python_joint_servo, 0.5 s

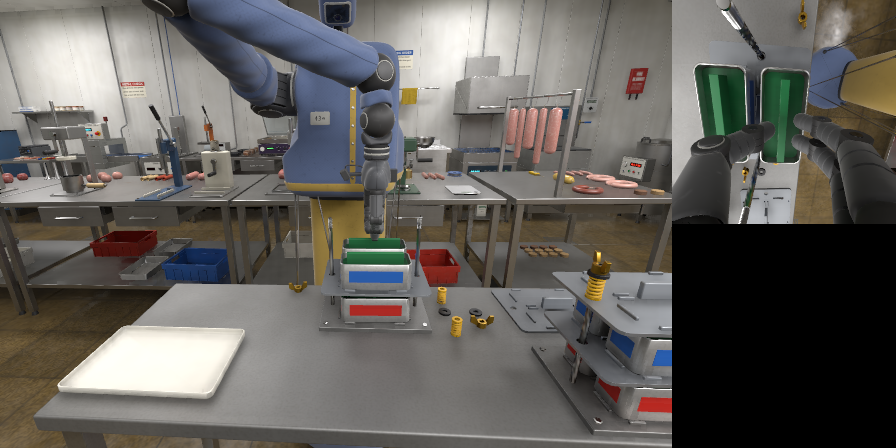R joints 109 3 -106 126 -67 9 28, 449 136 204, -4 -1 -100, -100 -8 4, 22, tips 0 -23 176, 15 22 178, -15 22 178. Torso joints 793. Base. Camera 1257 168 485, -94 -15 -31, -15 99 -2
arm.servo_j([1.903, 0.051, -1.846, 2.206, -1.163, 0.160, 0.487])
arm.gripper.move(0.022)
arm.move_thumb(0.000, -0.023, 0.176)
arm.move_index(0.015, 0.022, 0.178)
arm.move_middle(-0.015, 0.022, 0.178)
torso.move(0.793)
base.move(0.000, 0.000, 0.000)

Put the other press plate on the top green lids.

arm.servo_j([1.982, 0.077, -1.774, 2.220, -1.180, 0.266, 0.499])
arm.move_index(0.015, 0.021, 0.178)
arm.move_middle(-0.015, 0.021, 0.178)
torso.move(0.792)
